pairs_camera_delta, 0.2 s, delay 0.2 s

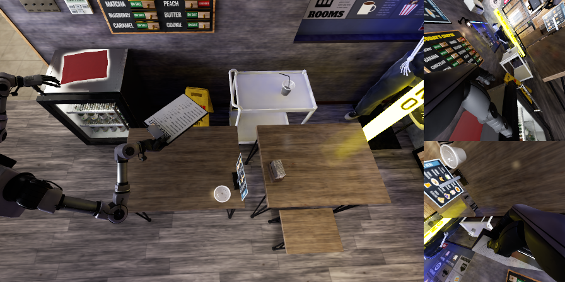R -236 -11 1194, 81 -56 14, 9 37 92, 1, tips 15 35 124, 21 50 126, 5 52 125, -11 53 121, -29 53 108. L -1011 -323 1389, 33 29 90, -86 48 16, 96, tips 15 13 123, 26 -105 125, 5 -106 126, -16 -107 122, -40 -102 103. Base. Camera 2200, 2 -45 -90

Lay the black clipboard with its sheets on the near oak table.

R: position x=-10 y=+22 z=+14 rotation rx=+0.2 ry=-0.6 rz=+0.3 grip=-1 thumb thumb_x=+10 thumb_y=+45 thumb_z=-28 index index_x=-2 index_y=-19 index_z=-9 middle middle_x=+0 middle_y=-12 middle_z=-5 ring ring_x=+0 ring_y=-5 ring_z=-2 little little_x=-2 little_y=-1 little_z=+0 | L: position x=+0 y=+0 z=+0 thumb thumb_x=-1 thumb_y=+1 thumb_z=+0 index index_x=+0 index_y=+0 index_z=+0 middle middle_x=+0 middle_y=+0 middle_z=+0 ring ring_x=+0 ring_y=+0 ring_z=+0 little little_x=+0 little_y=+0 little_z=+0 | base forward=+0 left=+0 turn_left=+0.0
